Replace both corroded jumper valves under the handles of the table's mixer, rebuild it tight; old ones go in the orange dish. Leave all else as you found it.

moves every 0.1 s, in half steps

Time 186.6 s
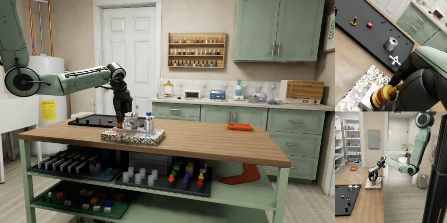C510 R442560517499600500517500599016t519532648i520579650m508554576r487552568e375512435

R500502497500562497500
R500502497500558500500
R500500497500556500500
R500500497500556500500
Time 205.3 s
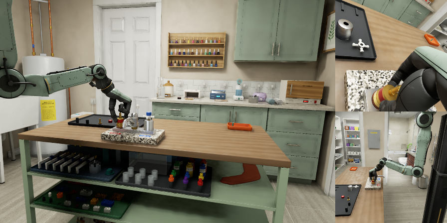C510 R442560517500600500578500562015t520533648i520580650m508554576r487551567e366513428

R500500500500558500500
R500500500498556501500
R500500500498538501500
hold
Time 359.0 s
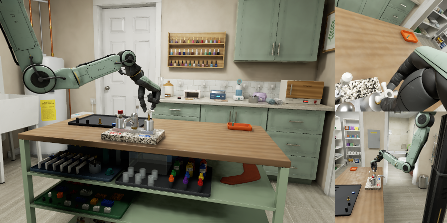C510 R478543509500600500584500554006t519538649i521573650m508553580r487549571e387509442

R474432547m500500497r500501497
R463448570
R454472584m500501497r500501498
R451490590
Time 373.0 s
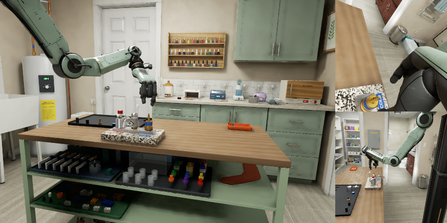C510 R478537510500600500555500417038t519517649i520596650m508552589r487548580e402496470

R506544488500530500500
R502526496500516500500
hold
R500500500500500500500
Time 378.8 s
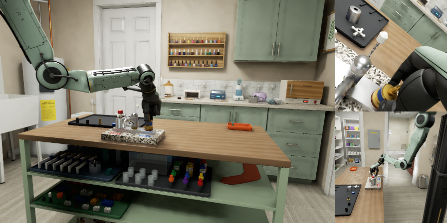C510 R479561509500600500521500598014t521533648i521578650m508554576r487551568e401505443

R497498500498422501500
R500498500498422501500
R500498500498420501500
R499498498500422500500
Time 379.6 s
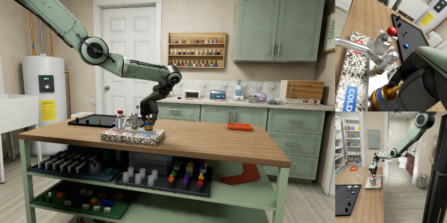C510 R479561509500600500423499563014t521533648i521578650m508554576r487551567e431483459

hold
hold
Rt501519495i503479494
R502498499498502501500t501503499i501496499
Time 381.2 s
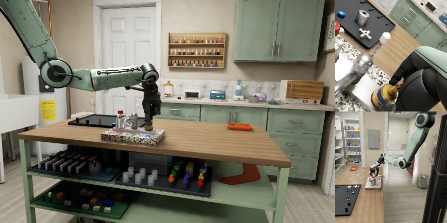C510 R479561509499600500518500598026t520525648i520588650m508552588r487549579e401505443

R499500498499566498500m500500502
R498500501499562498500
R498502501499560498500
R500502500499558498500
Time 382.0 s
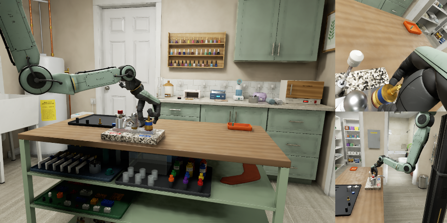C510 R479561508500600500589500546026t520525648i520588650m508552590r487548579e384510441

R498500501500558500500
R498500501500558500500
R498500501498560501500
R500500503498562501500
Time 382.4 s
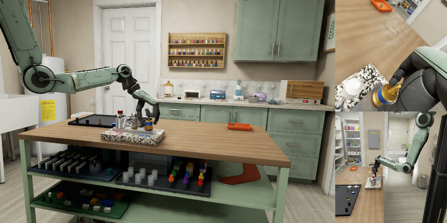C510 R479561508500600501600500503026t520525648i520588650m508552590r487548579e385510445

R500502503498566501500
R498502501498570501500
R498500501498574501500
R498500501498578501500
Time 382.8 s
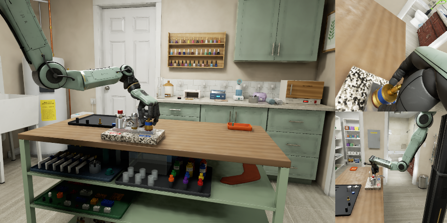C510 R478561508500600501588500452026t520525648i520588650m508552590r487548579e391506455

R498500501498582501500
R500500503498584501500
R500500503500584503500
R498500501498578504500
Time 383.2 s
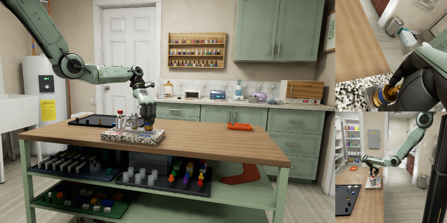C510 R478561509501600501543500410026t520525648i520588650m508552590r487548579e403496470

R500498500498572504500
R500498500500560503500
R500498500501532502500
hold
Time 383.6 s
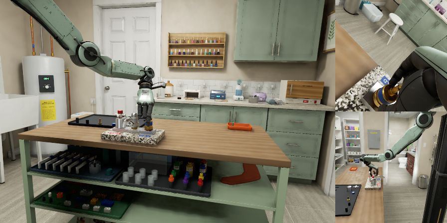C510 R478561509501600500503500400026t520525648i520588650m508552590r487548579e414484479

hold
R498498501500500503500i500500501
R500500500t500504500i500497500
Ri500495500
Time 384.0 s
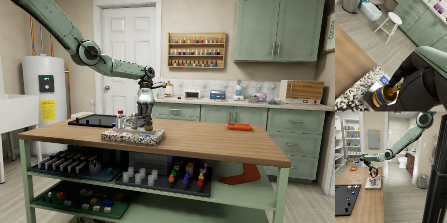C510 R478560509500600499502500400025t520526648i520588650m508552590r487548579e415483480

Rt500504500i500494499
Rt500503500i501495500
Rt500503500i501495500
Rt499503500
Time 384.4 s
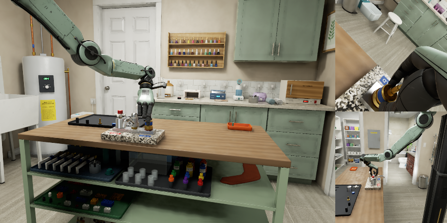C510 R478560509500600499502500400018t520530649i521582650m508552590r487548579e415483479

Rt499500500i499501500
Rt500503499i500495499m500500499
Rt501509498i501489497m500500497r500500497
Rt501514497i502484496m500499496r500500496
R500500500502486499500m500500496
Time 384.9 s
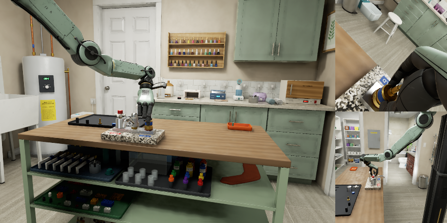C510 R478561509500600499502499400015t519531648i520580650m508552587r487548577e415483479

R500500500502468499500t501514497m500500496r500500497
R500498500500448500500m500500496r500500497
R500500500500434500500t501514497m500500496r500500497
R500500500500426497500m500500496r500501497
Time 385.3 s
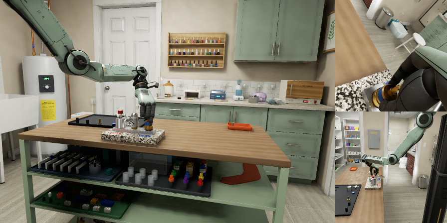C510 R478561508499600500544500410015t520532648i520580650m508552581r487548573e406493472

R500500500500420497500i502485496m500500496r500501497
R500500500502418499500
R500500500502418499500m500501497r500501497
R500500500502420499500
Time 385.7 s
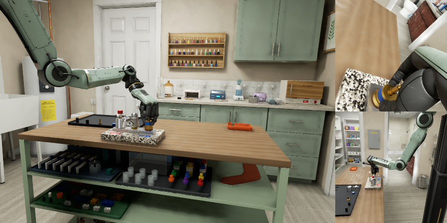C510 R478561508499600500588500452015t520533648i520580650m508553577r487550569e393504458

R500500500502424499500
R500500500502428499500m500501499r500502499
R500500500502434499500
R500498500502438499500
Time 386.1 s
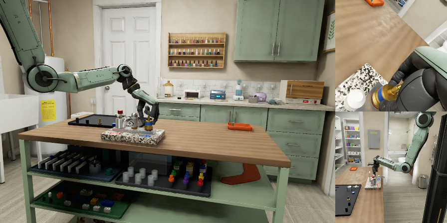C510 R479561508500600499600500503015t521533648i520580650m508554576r487552568e386509446

R500498500502440499500
R500498500502442499500
R501498502501444502500
R501498502501444502500
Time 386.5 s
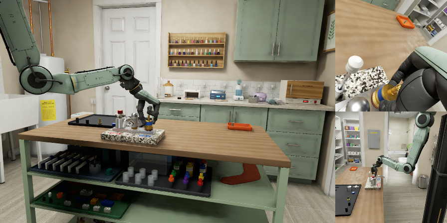C510 R479561508500600499589501546015t521533648i520580650m508554576r487552568e384510441

R500498500503444500500
R500498500503444500500
R501498502501444502500
R501498502500442500500t499513497
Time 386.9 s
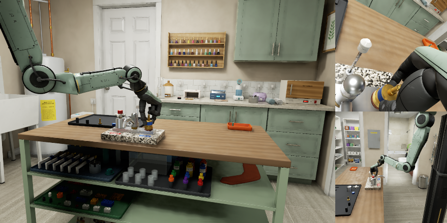C510 R479561508500600500562500579015t521532648i520580650m508554576r487552568e388509440

R500498500500440500500
R500498500500438500500
R500498500500434500500
R500498500500430500500
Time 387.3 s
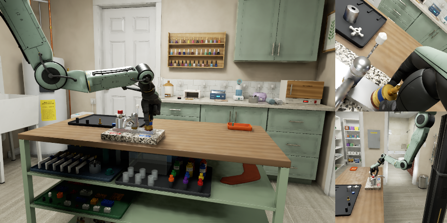C510 R479561509501600500518500598015t520532648i520580650m508554576r487552568e398506442

R500498500501426502500
R500498500500422503500
R498498501498420501500
R498498501500420500500
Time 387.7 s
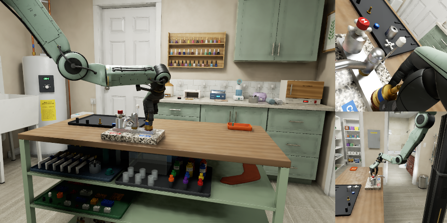C510 R479560509500600500460500591015t520532648i520580650m508554576r487552568e415498449

R498498501500424500500
R498498501498430501500
R500498500498440501500
R500498500500466500500
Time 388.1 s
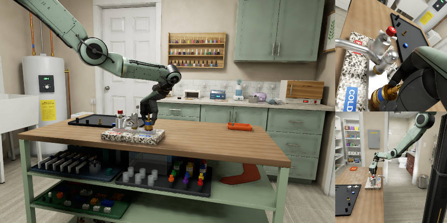C510 R479560509500600500422500562015t520532648i520580650m508554576r487552568e430484458

R500498500500490500500
hold
hold
R500498500500502500500t500509498i502489498
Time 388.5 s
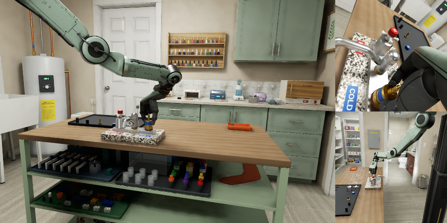C510 R479560509500600500421500561015t520532649i520580650m508554576r487552568e431482459

R500498500500504500500t500503499i501497499
R500498500500510500500t500499500i500501500
R499498498500520500500
R499500498500538500500t500499500i499500500
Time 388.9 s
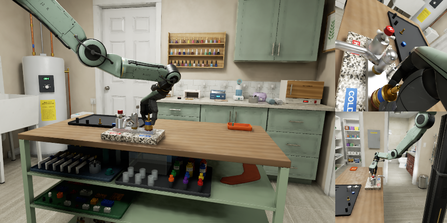C510 R479560509500600500426500567018t519531649i520582650m508554576r487552568e429485457

R502500499500556500500i499500500
R500500497500570500500t501497500i500503500
R499500498500578500500t501494500i500506500m500499504r500498504
R499502498500580500500t500495500i499505500m500500507r500499506
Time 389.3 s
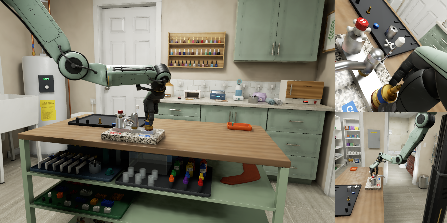C510 R479560509499600499475501597024t520526649i520586650m508553578r487551570e415497449

R499500498502580499500i500502500m500500507r500499506
R499500498502578499500m500500507r500499506
R499502498499574498500m500500503r500498505
R499502498499570498500m500500503r500498505
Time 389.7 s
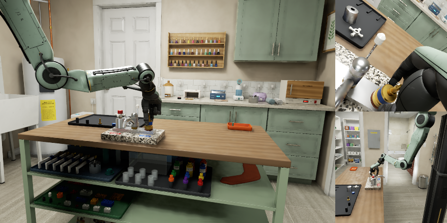C510 R479560509499600499531501595027t520525649i520587650m508553585r487549577e399506443

R497500500500566497500m500500503
R497500500500562497500
R500502500500560500500
R500502500500558500500m500500502
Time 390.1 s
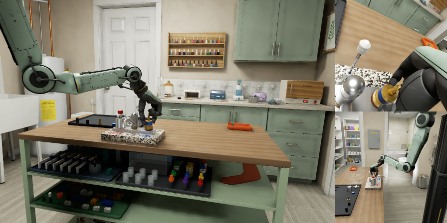C510 R479560508499600500567500574026t520525649i520587650m508553588r487548580e388509440

R500500500499556498500
R497502500499556498500
R498500501499556498500
R498500501500556500500
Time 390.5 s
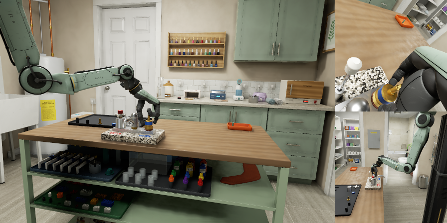C510 R479560508500600500594500534026t520525649i520587650m508553590r487548580e384510441

R498500501500558500500
R498502501498560501500
R500500500498562501500
R498500501498564501500
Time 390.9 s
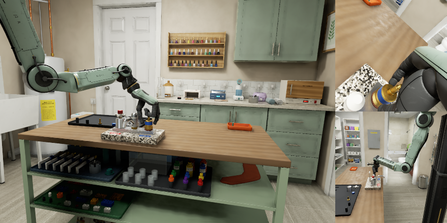C510 R479560508500600500599500489026t520525649i520587650m508553590r487548580e385509446

R498502501498568501500
R498502501498574501500
R498500501498580501500
R500500503498584501500
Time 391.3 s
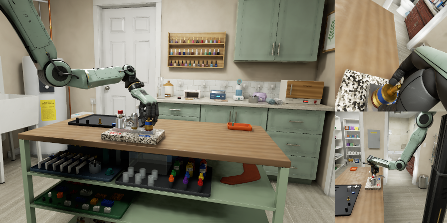C510 R478560508501600501577500436026t520525649i520587650m508553590r487548580e393504458

R500500503498584501500
R500500503500580503500
R498500501500578503500
R498498501500572503500
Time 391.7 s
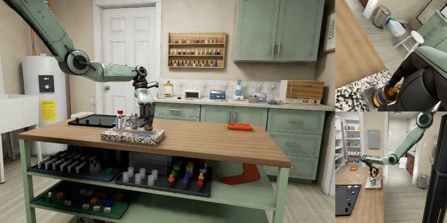C510 R478560509501600500527500404026t520525649i520587650m508553590r487548580e406493472

R500498500500566503500
R500498500500542503500
R500498500500516503500
hold
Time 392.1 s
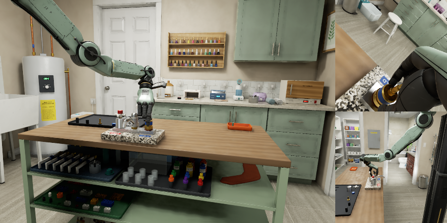C510 R478560509500600499502499400026t520525649i520587650m508553590r487548580e415484479

hold
Rt500501500i500498500
R500500500t500505500i500495500
Ri500495500
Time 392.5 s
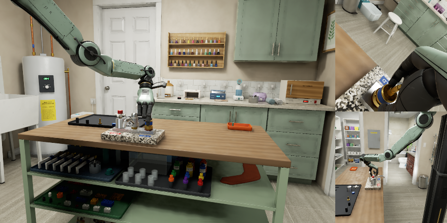C510 R478560509500600500502500400022t520527649i520584650m508553590r487548580e415484479

Rt500504500i500494500
Rt500504500i501494500
Ri500497500
Rt499500500
Rt500505499i501492498m500500499r500500499
Rt501511497i502487496m500499496r500500496
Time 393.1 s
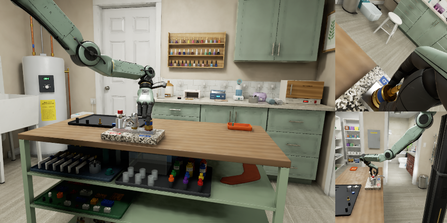C510 R478560508500600500502500400017t520530649i520581650m508553589r487548579e415484479

Rt501515496i502483495
R501500502500498500500i502484496m500500496r500500496
R501500502500482500500m500500496r500500497
R500498500500464500500m500500496r500500497
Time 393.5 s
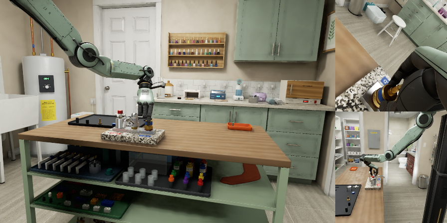C510 R478560509500600500512500401015t520532648i520580650m509552584r487548574e413485478

R500500500500446500500m500500496r500501497
R500500500502432499500m500500496r500501497
R500500500502424499500
R500500500502418499500m500500496r500501497
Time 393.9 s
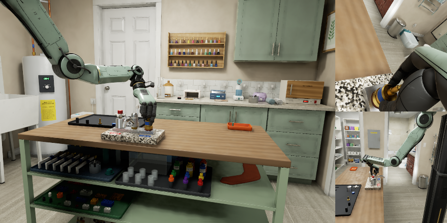C510 R478560508499600500553500415015t520532648i520580650m509552579r487549571e402497468

R500500500502416499500
R500500500502418499500
R500500500502422499500m500502499r500502498
R500498500502426499500
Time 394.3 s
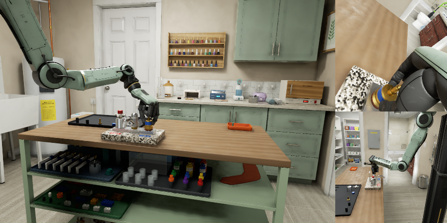C510 R479560508499600499595500468016t521532648i520580650m509554576r487551568e390506454

R500498500502430499500
R500500500502434499500
R498498501502438499500
R498498501503440500500
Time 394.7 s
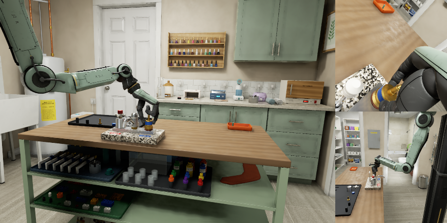C510 R479560508500600499599500517016t521532648i520580650m509554576r487552567e385510444

R500498500503442500500
R500498500503444500500
R498498501501444502500
R498498501501444502500
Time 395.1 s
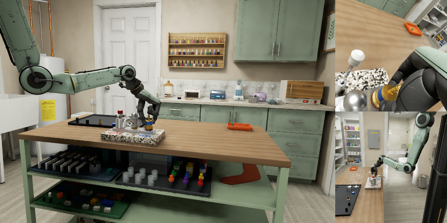C510 R479560508500600499582500557016t520532648i520580650m509554576r487552567e385510441

R500498500501444502500
R500498500501444502500
R498498501501442502500
R498498501501440502500
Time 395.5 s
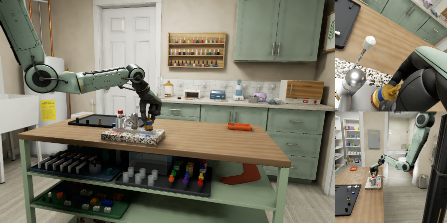C510 R479560509500600500551500586016t520532648i520580650m509554576r487552567e390509441

R500498500500436500500
R500498500500432500500
R500498500500430500500
R500498500498426501500
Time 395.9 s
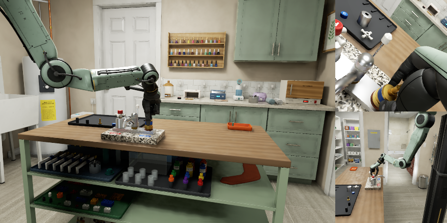C510 R479560509501600500501500600016t520532648i520580650m509554576r487552567e403505444

R500498500498422501500
R500498500498420501500
R500498500500420500500
R498498501500426500500
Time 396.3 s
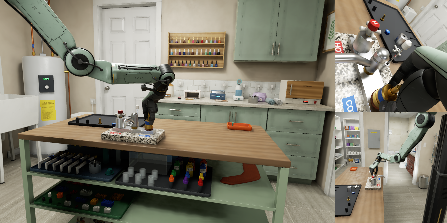C510 R479560509500600501444500583016t521532648i520580650m509554576r487552567e420494451

R498498501498432501500
R500498500498444501500
R500498500498470501500
hold
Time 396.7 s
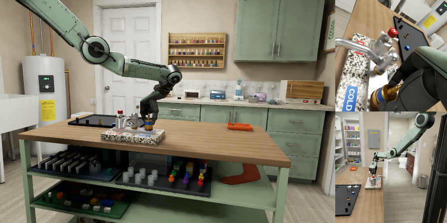C510 R479560509499600500420499561016t521532648i520580650m509554576r487552567e431482459

hold
R499498498499502498500t499511497i502486496
R500498500499506498500t500505499i501494499
R500498500500512500500t501500500i500501500
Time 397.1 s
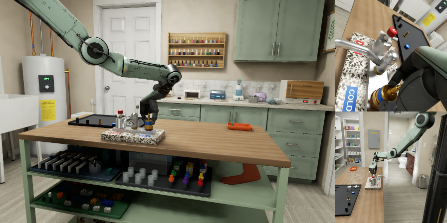C510 R479560509500600499422500563017t520531648i520580650m509554576r487552567e431483459

R500498497500518500500t501500500
R500498497500536500500t501500500i500501500
R502500499500556500500t501499500
R500502497500570500500t501498500i500501500
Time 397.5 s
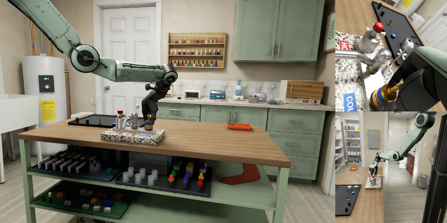C510 R479560509500600499441500581020t521530648i520583651m509554576r487552567e424491453

R499500498502578499500t500494500i499506499m500499503r500499502
R497500500502580499500t499495500m500499507r500497507
R499500498500580500500t499497500i500504499m499500507r500497508
R499502498500578500500t499500500i500501500m499500507r500498508
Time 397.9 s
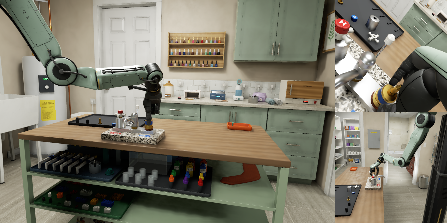C510 R479560509499600499497501600027t520525648i519588650m508553582r487549573e407502445

R499502498500576497500i500499500m500499506r500499506
R499500498500572497500m500500503r500500504
R499500498499566498500m500500503
R498502501500560500500m500500502
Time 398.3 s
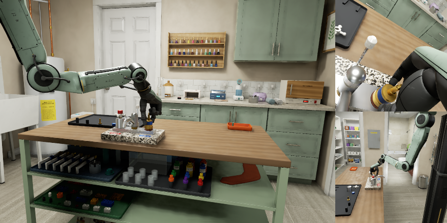C510 R479560508499600500554501584026t520525648i519588650m508553588r487548579e392508441

R498502501500558500500
R500502500499558498500m500500501
R500500500499556498500
R497500500499556498500
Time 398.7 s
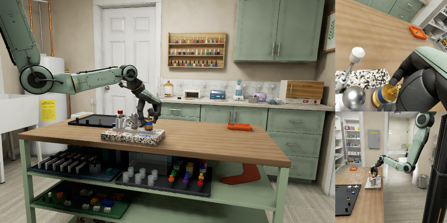C510 R479560508499600500584501554026t520525648i520588650m508552589r487549579e385510440

R498500501499558498500
R498500501500558500500
R498502501500556500500
R498500501499558498500
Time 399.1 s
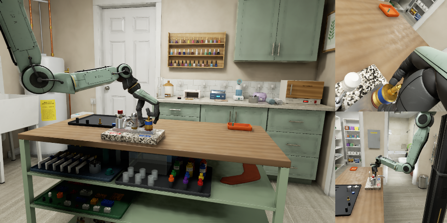C510 R479560508500600500599500513026t520525648i520588650m508552589r487549579e384510443

R498500501498564501500
R498500501498568501500
R501502502498572501500
R498502501498574501500
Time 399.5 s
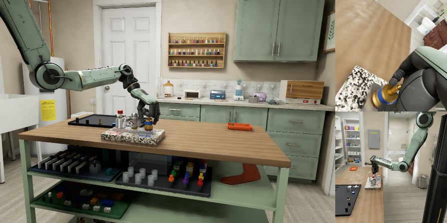C510 R478560508500600500595500468026t520525648i520588650m508552589r487549579e389507452

R498500501498578501500
R498500501498582501500
R500500503500584503500
R500500503500582503500
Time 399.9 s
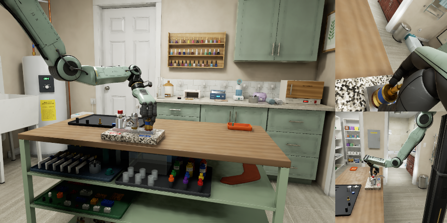C510 R478560508501600501559500419026t520525648i520588650m508552589r487549579e399499466

R498500501498578504500
R498500501500572503500
R500498500500564503500
R499498498500540503500
